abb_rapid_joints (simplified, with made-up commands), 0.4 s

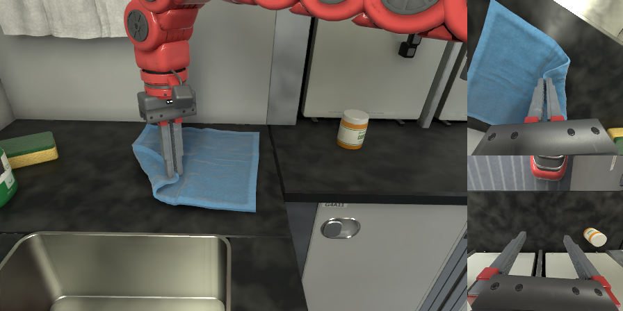R joints 34 35 -33 6 17 -39 40, 617 5 177, 0 0 -100, 0 100 0, 80. L joints -7 31 34 1 -4 -32 -24, 492 543 20, -6 -2 -100, -60 80 2, 4. Torso joints 882. Camera 58 408 324, 85 6 -53, 9 -100 3
T_ROB_R: MoveAbsJ [33.6,35.5,-33.1,5.6,17.0,-39.3,39.7], v10, fine, tool0;
T_ROB_R: g_MoveTo 80.0;
T_ROB_L: MoveAbsJ [-6.6,30.7,33.5,0.6,-4.1,-32.0,-23.7], v10, fine, tool0;
T_ROB_L: g_MoveTo 4.4;
Set_torso [882.4];

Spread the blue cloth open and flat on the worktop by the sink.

T_ROB_L: MoveAbsJ [-5.2,31.1,33.7,0.6,-3.9,-32.3,-25.9], v20, fine, tool0;
T_ROB_L: g_MoveTo 4.5;
